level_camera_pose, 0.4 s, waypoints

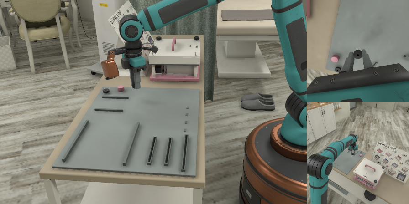R -96 539 1125, 0 100 0, 48 0 -88, 25. Camera 610, -2 48 87, 100 5 0
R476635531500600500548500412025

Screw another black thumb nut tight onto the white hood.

R492617541500600500590500455000
